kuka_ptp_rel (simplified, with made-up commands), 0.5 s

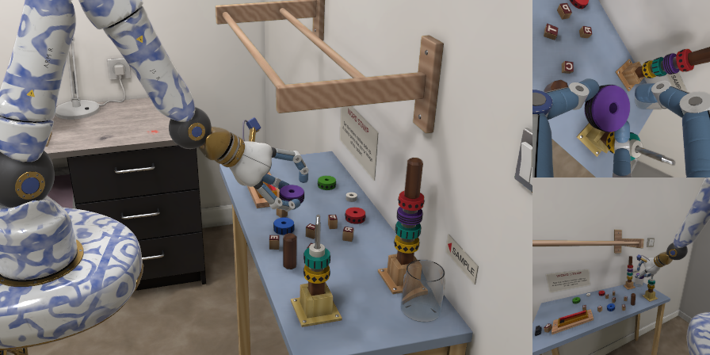R joints -41 16 -21 140 -8 -27 77, 517 172 212, 73 27 -62, 55 -77 32, 46, tips 0 -34 146, 21 12 144, -29 18 146. Torso joints 533. Base. Camera 492 -912 799, -2 89 -46, 100 2 -1

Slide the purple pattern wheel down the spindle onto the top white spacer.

PTP_REL {A1 7.20, A2 -10.56, A3 -3.96, A4 0.36, A5 -4.67, A6 9.20, A7 -1.37}
GRIP(30.8)
SET_middle({middle_x -0.7, middle_y -1.6, middle_z 0.2})
